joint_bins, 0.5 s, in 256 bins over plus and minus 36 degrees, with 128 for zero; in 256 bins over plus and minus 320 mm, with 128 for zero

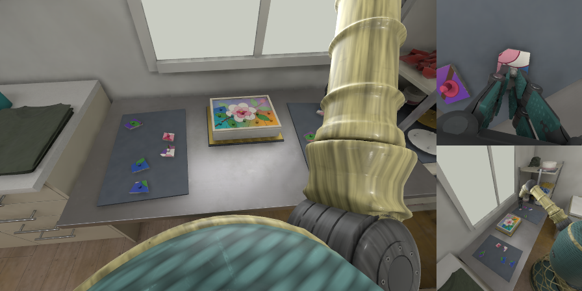R joints 131 37 -51 81 27 -44 9, 478 -930 819, 0 -1 -100, 100 7 0, 11. Torso joints 586. Base. Head -32 50. Camera 116 -58 1430, 55 -33 -77, -52 -85 -1

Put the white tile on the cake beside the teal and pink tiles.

126 130 129 125 128 127 128 20 128 128 128 128 128 128
